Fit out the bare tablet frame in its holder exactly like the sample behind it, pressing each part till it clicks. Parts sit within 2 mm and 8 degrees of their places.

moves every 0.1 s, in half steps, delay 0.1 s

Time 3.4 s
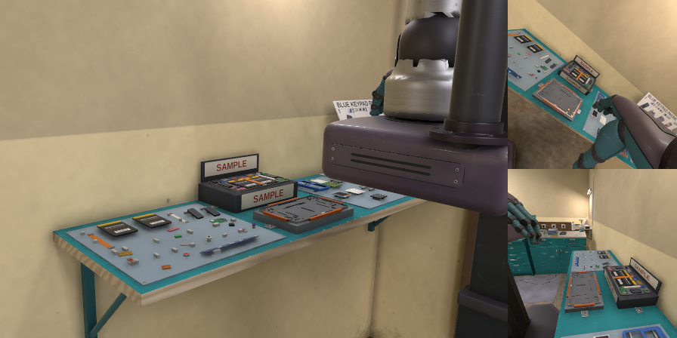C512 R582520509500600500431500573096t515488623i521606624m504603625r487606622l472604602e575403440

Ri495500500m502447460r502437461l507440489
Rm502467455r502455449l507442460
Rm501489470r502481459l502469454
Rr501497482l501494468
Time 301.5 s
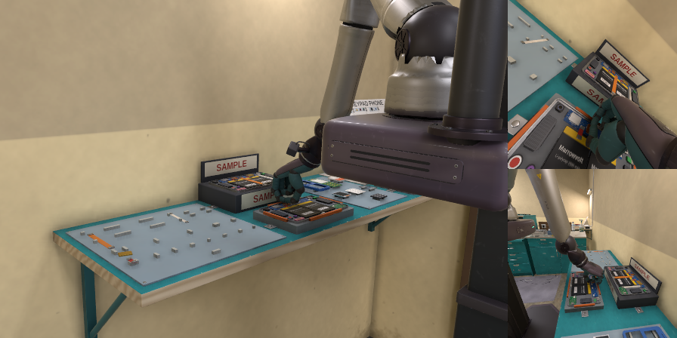C512 R523581533500600500431500572000t518542604i519552605m506544569r490540561l479540555e561445500

R502468499
Rl500499503
R500496498m500501502r500500502l500500502
Rr500500502
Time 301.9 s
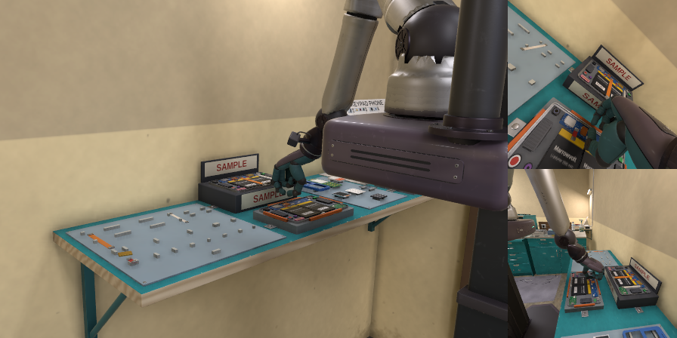C512 R524578533500600500430500572000t518536606i519558608m506543574r490540565l479539559e562441498

Rm500501501
R499498496t500494500i499505500
R491494487t499489500i498510500
R480490474
R457488450
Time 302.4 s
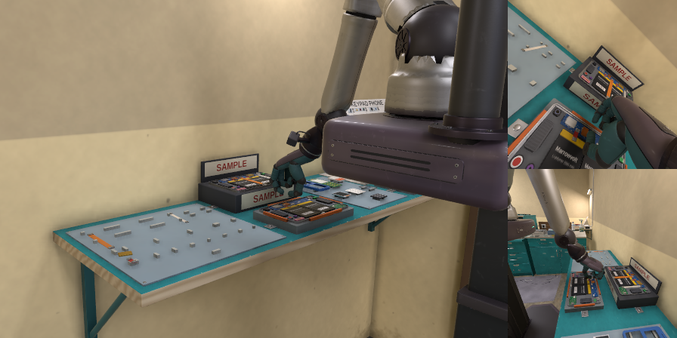C512 R522577532500600500431500572013t517527606i517567608m506544574r490540566l479539560e560440497

R435490428500498500500t500498500
R418492408
R406494396500496500500
R404498390500496498500
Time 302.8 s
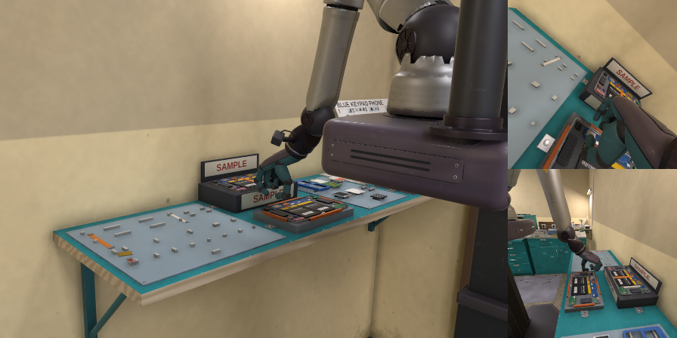C512 R510575518500600500430500571016t517525606i517569608m506544574r490540566l479539560e544437492

R402500387500496500500
R402500387500496500500
R400500387500496500500
R400502387500496500500
